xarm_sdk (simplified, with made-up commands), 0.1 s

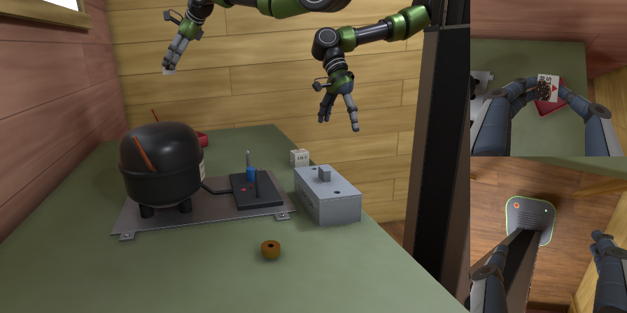R 161 -157 911, 0 0 -100, 26 -97 0, 126, tips 0 -75 146, 12 74 147, -12 74 147. L 644 -281 1116, 59 4 -81, -2 -100 -7, 25, tips 0 19 144, 12 -23 146, -12 -23 146. Base. Camera 564 766 1154, -8 -94 -32, -99 11 -8
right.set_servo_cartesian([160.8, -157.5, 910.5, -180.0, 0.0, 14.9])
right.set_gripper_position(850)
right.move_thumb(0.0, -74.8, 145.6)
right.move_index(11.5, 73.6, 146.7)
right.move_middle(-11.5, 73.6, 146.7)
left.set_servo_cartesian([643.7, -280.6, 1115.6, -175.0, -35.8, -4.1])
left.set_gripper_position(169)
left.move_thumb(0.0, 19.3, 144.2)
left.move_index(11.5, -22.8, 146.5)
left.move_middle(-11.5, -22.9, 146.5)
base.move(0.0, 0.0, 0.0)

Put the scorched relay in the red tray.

right.set_servo_cartesian([160.6, -157.2, 910.6, -180.0, -0.1, 14.9])
left.set_servo_cartesian([644.4, -283.1, 1117.0, -177.0, -35.1, -2.0])
left.set_gripper_position(68)
left.move_thumb(0.0, -9.9, 129.2)
left.move_index(11.5, 6.1, 134.5)
left.move_middle(-11.5, 6.0, 134.5)
base.move(0.1, -0.1, 0.0)
